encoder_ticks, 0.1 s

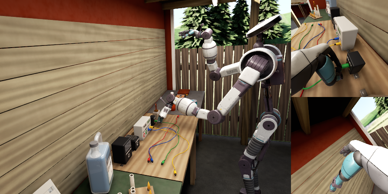R joints 75 10 -19 117 0 -90 93, 746 -80 1609, 80 56 -20, 60 -76 25, 119, tips 21 -14 152, 30 130 154, 6 130 155. L joints 37 12 -10 80 -22 -97 121, 770 374 835, 46 3 -89, 33 -93 14, 0, tips 23 -45 133, 28 -65 136, 9 -55 81. Torso joints 555. Base. Camera -206 1795 1599, 59 -76 -28, -80 -60 -7
2897,2165,1830,3374,2052,1024,3105,119,21,-14,152,30,130,154,6,130,155,2464,2183,1931,2959,1802,945,3425,0,23,-45,133,28,-65,136,9,-55,81,555,0,0,2048

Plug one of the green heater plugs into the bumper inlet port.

2898,2165,1831,3374,2052,1023,3105,119,21,-14,152,30,130,154,6,130,155,2462,2183,1931,2961,1802,945,3425,0,24,-47,132,29,-63,134,9,-55,84,555,0,0,2048
